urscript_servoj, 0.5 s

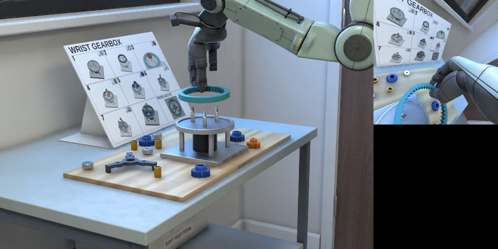R joints -18 3 112 -32 -94 52, 548 48 170, 0 0 -100, 74 -68 0, 7, tips 19 41 149, 31 67 150, 8 67 149, -13 51 67. Torso joints 780. Camera -422 1288 451, 62 -75 -24, -78 -63 -2
servoj([-0.3091, 0.0480, 1.9574, -0.5511, -1.6367, 0.9106])
rq_move(240)
set_thumb([0.019, 0.041, 0.149])
set_index([0.031, 0.067, 0.150])
set_middle([0.008, 0.067, 0.149])
set_ring([-0.013, 0.051, 0.067])
set_torso([0.780])

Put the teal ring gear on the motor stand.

servoj([-0.4254, 0.0135, 1.9573, -0.5935, -1.7081, 1.0676])
rq_move(255)
set_thumb([0.021, 0.057, 0.144])
set_index([0.029, 0.058, 0.147])
set_middle([0.007, 0.061, 0.147])
